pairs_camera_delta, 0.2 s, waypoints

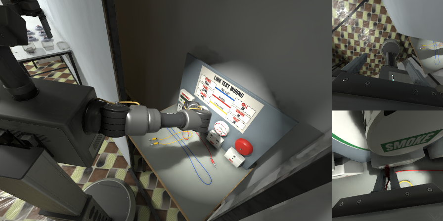R 204 93 1210, 32 40 86, 61 61 -51, 13. L -550 -327 662, -9 69 72, 99 15 -3, 110. Base. Camera 1842, 9 -69 -72

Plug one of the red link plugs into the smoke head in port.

R: position x=-1 y=-1 z=-1 grip=+13 | L: position x=+0 y=+0 z=-1 | base forward=+0 left=+0 turn_left=+0.0
